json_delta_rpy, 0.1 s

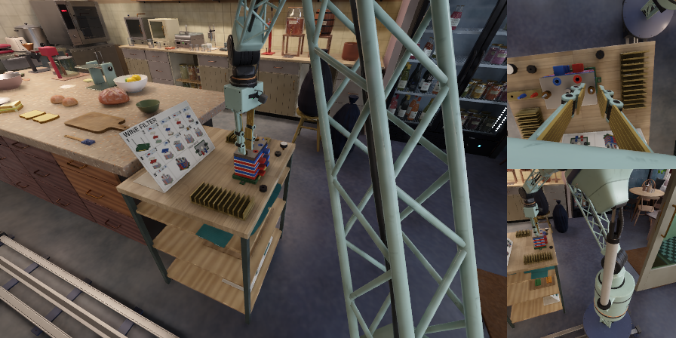R 789 6 1021, 0 0 -100, -59 80 0, 33. Base. Head -16 37. Camera 63 185 1465, 77 -23 -60, -28 -96 0

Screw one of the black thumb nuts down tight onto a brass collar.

{"arm": {"position": {"x": -11.0, "y": -5.2, "z": 2.7}, "rotation": {"roll": 0.0, "pitch": 0.0, "yaw": 3.7}}}
